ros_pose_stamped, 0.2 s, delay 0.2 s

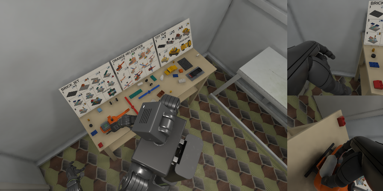R 393 -88 62, 36 -36 -86, 43 88 -20, 32, tips 14 8 105, 13 68 106, 5 38 53, -9 36 47, -18 35 43. L 440 261 220, 2 -60 -80, -100 -1 -1, 47, tips 13 2 104, 13 -79 105, 5 -37 62, -9 -34 55, -18 -33 50. Base. Camera 50 224 1404, 17 -43 -89, -91 -42 2
right_pose: {position: {x: 0.3925, y: -0.0880, z: 0.0622}, orientation: {x: 0.191, y: 0.945, z: -0.149, w: 0.218}}
right_gripper: {position: 0.0318}
right_thumb: {thumb_x: 0.0138, thumb_y: 0.0083, thumb_z: 0.1047}
right_index: {index_x: 0.0128, index_y: 0.0677, index_z: 0.1055}
right_middle: {middle_x: 0.0051, middle_y: 0.0378, middle_z: 0.0530}
right_ring: {ring_x: -0.0089, ring_y: 0.0359, ring_z: 0.0472}
right_little: {little_x: -0.0184, little_y: 0.0352, little_z: 0.0431}
left_pose: {position: {x: 0.4400, y: 0.2608, z: 0.2205}, orientation: {x: 0.675, y: -0.667, z: 0.227, w: 0.219}}
left_gripper: {position: 0.0472}
left_thumb: {thumb_x: 0.0131, thumb_y: 0.0016, thumb_z: 0.1045}
left_index: {index_x: 0.0130, index_y: -0.0794, index_z: 0.1055}
left_middle: {middle_x: 0.0053, middle_y: -0.0369, middle_z: 0.0619}
left_ring: {ring_x: -0.0087, ring_y: -0.0341, ring_z: 0.0552}
left_little: {little_x: -0.0180, little_y: -0.0329, little_z: 0.0500}
base: {forward: 0.0000, left: 0.0000, turn_left: 0.000}

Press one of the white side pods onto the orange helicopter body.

right_pose: {position: {x: 0.3905, y: -0.0913, z: 0.0609}, orientation: {x: 0.219, y: 0.943, z: -0.043, w: 0.245}}
right_gripper: {position: 0.0168}
right_thumb: {thumb_x: 0.0140, thumb_y: 0.0234, thumb_z: 0.1028}
right_index: {index_x: 0.0140, index_y: 0.0526, index_z: 0.1034}
right_middle: {middle_x: 0.0050, middle_y: 0.0373, middle_z: 0.0534}
right_ring: {ring_x: -0.0091, ring_y: 0.0362, ring_z: 0.0471}
right_little: {little_x: -0.0181, little_y: 0.0352, little_z: 0.0431}
left_pose: {position: {x: 0.4398, y: 0.2607, z: 0.2207}, orientation: {x: 0.675, y: -0.667, z: 0.227, w: 0.219}}
left_thumb: {thumb_x: 0.0131, thumb_y: 0.0018, thumb_z: 0.1044}
left_index: {index_x: 0.0131, index_y: -0.0796, index_z: 0.1054}
left_middle: {middle_x: 0.0053, middle_y: -0.0371, middle_z: 0.0620}
left_ring: {ring_x: -0.0088, ring_y: -0.0340, ring_z: 0.0543}
left_little: {little_x: -0.0178, little_y: -0.0329, little_z: 0.0501}
base: {forward: -0.0001, left: -0.0001, turn_left: 0.000}
